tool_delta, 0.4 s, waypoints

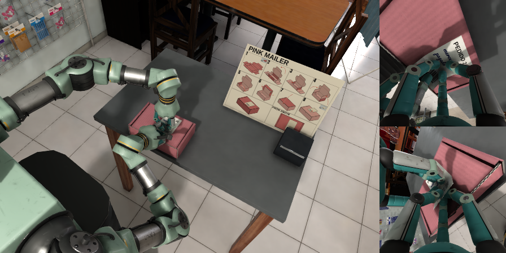R -51 865 626, 39 57 72, -28 82 -50, 0, tips 0 -6 146, 5 4 146, -5 4 146. L -29 867 663, 0 100 0, 48 0 88, 15, tips 0 16 147, 13 -8 147, -13 -8 147. Base. Camera 1753, 6 80 60, 100 -7 0

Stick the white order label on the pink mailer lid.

R500499499500500500536t500526482i469482470m530482470 L500500511500500500501i500499500m500500500 B500500500
